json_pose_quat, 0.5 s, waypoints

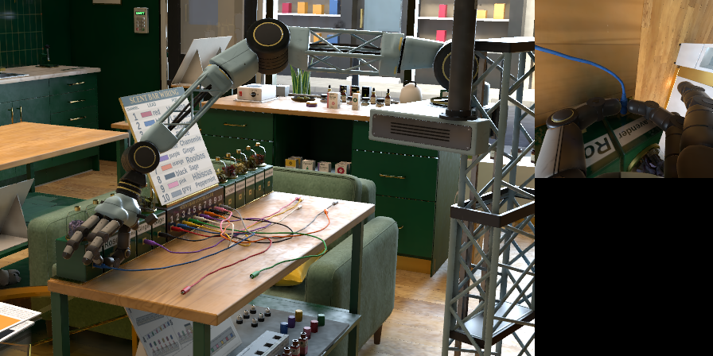R 540 799 922, -7 51 -86, -22 83 51, 9, tips 0 -17 158, 30 96 175, 0 15 161, -30 96 175. Base. Camera -1016 1937 1569, 65 -73 -22, -74 -67 2
{"arm": {"position": [0.540, 0.799, 0.922], "rotation": [0.004, 0.116, -0.957, -0.267], "gripper": 0.009, "thumb": [0.000, -0.017, 0.158], "index": [0.030, 0.096, 0.175], "middle": [0.000, 0.015, 0.161], "ring": [-0.030, 0.096, 0.175]}, "base": [0.000, 0.000, 0.000]}

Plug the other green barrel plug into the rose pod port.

{"arm": {"position": [0.527, 0.775, 0.954], "rotation": [0.006, 0.116, -0.957, -0.267], "gripper": 0.017, "thumb": [0.000, -0.021, 0.158], "index": [0.030, 0.124, 0.157], "middle": [0.000, 0.019, 0.160], "ring": [-0.030, 0.124, 0.157]}}
